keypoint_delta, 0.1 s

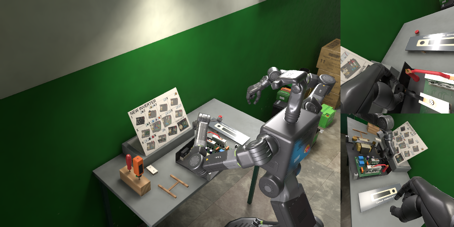R 517 1103 1689, 0 100 0, -100 0 1, 7, tips 15 31 124, 15 62 125, 6 43 74, -10 40 66, -21 39 60. L 189 1266 1574, 0 100 1, 11 1 -99, 8, tips 15 -31 124, 15 -64 125, 6 -44 69, -10 -40 61, -21 -39 55. Base. Camera 1375, 0 57 82, 100 1 0

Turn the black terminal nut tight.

R500500500504500500495500500t500500500i500500500m500500500r500501499l500500500 L500500501499499507502499491t506459478i510544473m500500498r500499498l500500498 B500500500
